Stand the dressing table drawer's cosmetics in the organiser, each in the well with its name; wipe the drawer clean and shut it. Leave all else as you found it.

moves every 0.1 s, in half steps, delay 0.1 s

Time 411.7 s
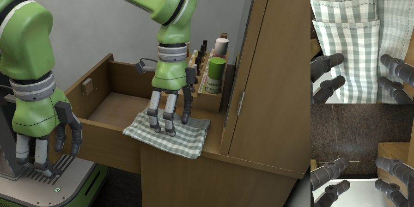C534 R454586333500600500530500595037t519473647i518527647m482526647r482473646e399546382 L510589363503598479549517585049t518532647i518467647m482468647r482532647e459511433

Lt500495500i500505500m500505500r500494500
Lt500494500i500505500m500505500r500494500
Lt500494500i500505500m500505500r500494500
Lt500494500i500505500m500505500r500494500
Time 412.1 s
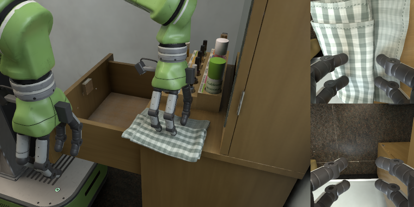C534 R454586333500600500530500595037t519473647i518527647m482526647r482473646e399546382 L510589363503598479549517585037t518526647i518473646m482473647r482526647e459511433

Lt500494500i500505500m500505500r500494500
Lt500494500i500505500m500505500r500494500
Lt500494500i500505500m500505500r500494500
Lt500494500i500505500m500505500r500494500
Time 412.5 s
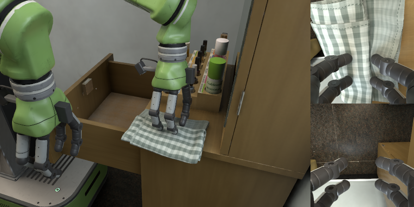C534 R454586333500600500530500595037t519473647i518527647m482526647r482473646e399546382 L510589362503598479549517585023t518518647i518479647m482479647r482519647e459511433

Lt500494500i500505500m500505500r500494500
Lt500494500i500505500m500505500r500494500
Lt500494500i500505500m500505500r500494500
Lt500494500i500505500m500505500r500494500
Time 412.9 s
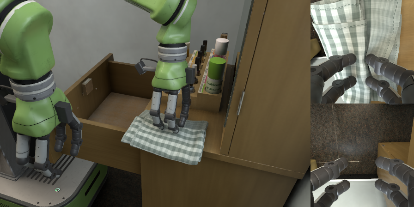C534 R454586333500600500530500595037t519473647i518527647m482526647r482473646e399546382 L510589362503598479549517585010t518511647i518484647m482485647r482512647e459511433

Lt500494500i500505500m500505500r500494500
Lt500494500i500505500m500505500r500494500
Lt500494500i500505500m500506500r500493500
Lt500495499i500506499m500506499r500493499
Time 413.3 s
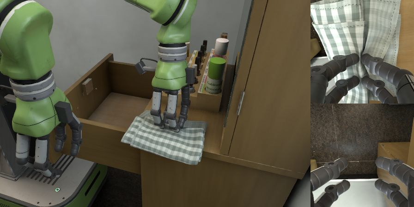C534 R454586333500600500530500595037t519473647i518527647m482526647r482473646e399546382 L510589362503598479549517585001t518505648i518488647m482489647r482506648e459511433

Li500508499m500507499
Li500504498m500508498
Lt500491496i500511495m500511495r500488494
Lt500478488i500529484m500528484r500470482
Lt500468478i500543470m500542469r500457466
Lt500465474i500547464m500543465r500456462
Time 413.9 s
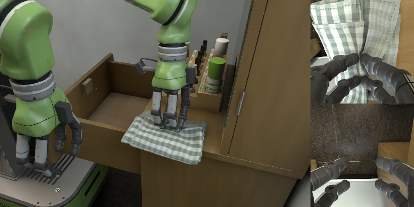C534 R454586333500600500530500595037t519473647i518527647m482526647r482473646e399546382 L510589363503598479549517585000t518503648i518488648m482493647r482502647e459511433

Lt500466475m500543466
L495498504i500546465
hold
Li500546466
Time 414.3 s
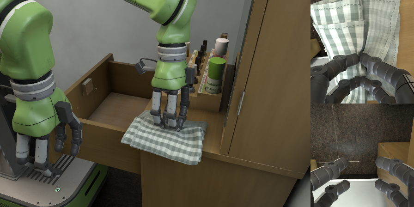C534 R454586333500600500530500595037t519473647i518527647m482526647r482473646e399546382 L510588362503598479549517585000t519503647i518489647m482493646r482502647e459511433

hold
hold
hold
hold
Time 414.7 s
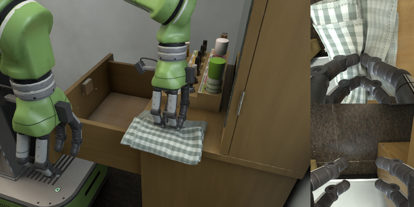C534 R454586333500600500530500595037t519473647i518527647m482526647r482473646e399546382 L510589363503598479549517585000t519503647i518489646m482493646r482502647e459512433

hold
hold
hold
hold
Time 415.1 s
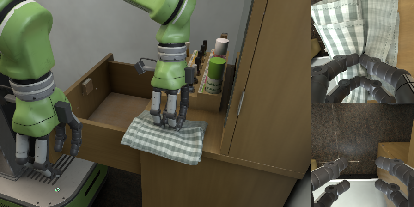C534 R454586333500600500530500595037t519473647i518527647m482526647r482473646e399546382 L510589363503598479549517585000t518502647i518489647m482493646r482502647e459512433

L492476507
L482452510
L462438518497496499500e463568528
L442440529495492497500
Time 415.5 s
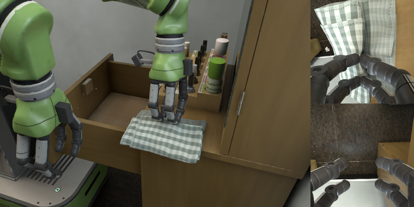C534 R454586332500600500530500595037t519473647i518527647m482526647r482473646e399546382 L508583363503598479549517585000t518502647i518489647m482493646r482502647e457516435

L420464544494490494500
L407488552493488492500
L398506557491486492500
L400512557491484490500
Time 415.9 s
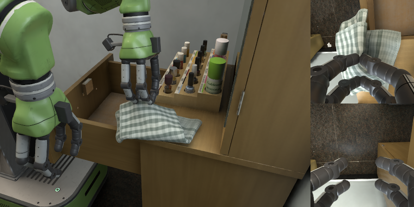C534 R454586333500600500530500595037t519473647i518527647m482526647r482473646e399546381 L492577372510596474543519588000t518502647i518489647m482493646r482502647e443535446

L408522560493484490500
L421532563495486491500
L448550567500488492500
L479560565503490491500
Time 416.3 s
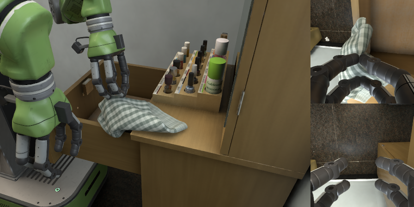C534 R454586333500600500530500595037t519473647i518527647m482526647r482473646e399546381 L474582384520593470535521591000t518502647i518489647m482493646r482502647e426550463

L510570560506494492500
L531570553506496494500
L540568548509496495500
L539562542509498495500
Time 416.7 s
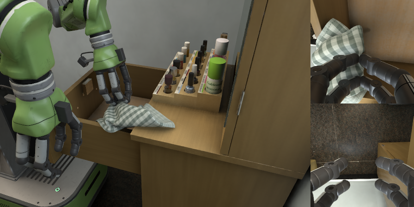C534 R454586333500600500530500595037t519473647i518527647m482526647r482473646e399546381 L478596396527593475532515593000t518502646i518489647m482493646r482502647e420556474

L531550532506498494500
L522534523i500547465
L511516513501500497500
hold
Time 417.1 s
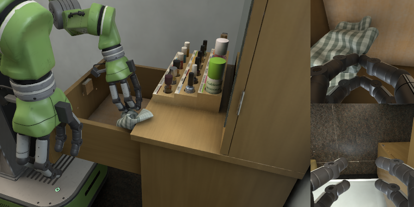C534 R454586333500600500530500595037t519473647i518527647m482526647r482473646e399546381 L484605402529593480531511594000t517501646i518488647m482493646r482502647e420558476

hold
hold
hold
hold
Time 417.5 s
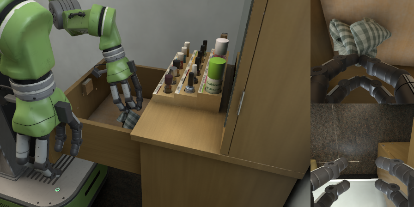C534 R454586333500600500530500595037t519473647i518527647m482526647r482473646e399546381 L484606402529593480532510594000t517501646i518488647m482493646r482502647e420558476

L498498501
hold
hold
L500498500
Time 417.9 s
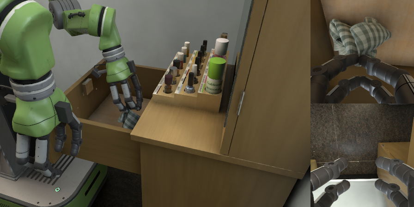C534 R454586333500600500530500595037t519473647i518527647m482526647r482473646e399546381 L484606402529593480532510594000t517501646i518488647m482493646r482502647e420558476

hold
hold
hold
hold
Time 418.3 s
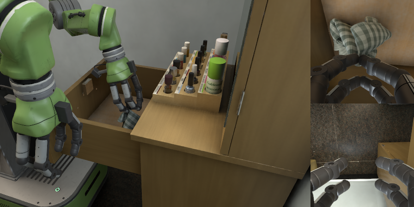C534 R454586333500600500530500595037t519473647i518527647m482526647r482473646e399546381 L484606402529593480532510594000t517501646i518488647m482493646r482502647e420558476

hold
hold
hold
hold
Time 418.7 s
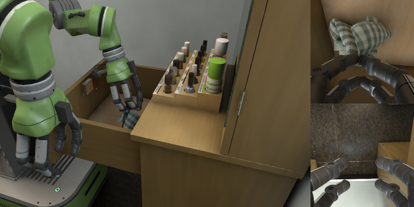C534 R454586333500600500530500595037t519473647i518527647m482526647r482473646e399546381 L484606402529593480532510594000t517501646i518488647m482493646r482502647e420558476

hold
hold
hold
hold
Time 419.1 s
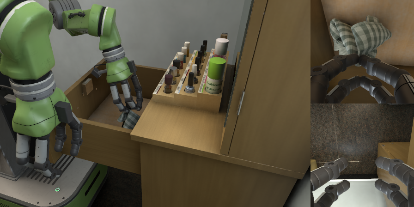C534 R454586333500600500530500595037t519473647i518527647m482526647r482473646e399546381 L484606402529593480532510594000t517501646i518488647m482493646r482502647e420558476

L520512504498498488500
L542526506494498475500
L561538508490498463500
L573542511489498457500
